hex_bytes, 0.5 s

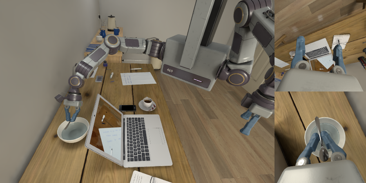R -281 518 462, -9 79 -61, -99 -1 14, 3. L 390 338 319, -5 100 -1, -56 -4 -83, 72. Base. Camera 654, 4 59 81, 100 -7 0

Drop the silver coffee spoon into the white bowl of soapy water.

6DE81B97A80F81580BFFF800800800800800800000800800800
